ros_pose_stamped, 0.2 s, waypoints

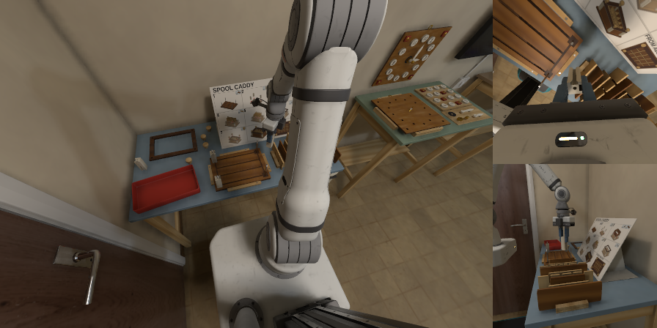R 484 -111 156, -1 0 -100, 71 -70 -1, 24. Base. Camera -7 131 738, 54 -15 -83, -26 -97 0
pose: {position: {x: 0.4842, y: -0.1111, z: 0.1560}, orientation: {x: -0.922, y: -0.386, z: 0.003, w: 0.002}}
gripper: {position: 0.0236}
base: {forward: 0.0000, left: 0.0000, turn_left: 0.000}

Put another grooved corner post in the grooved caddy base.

pose: {position: {x: 0.4630, y: -0.1006, z: 0.1628}, orientation: {x: -0.885, y: -0.465, z: 0.003, w: 0.001}}
gripper: {position: 0.0000}
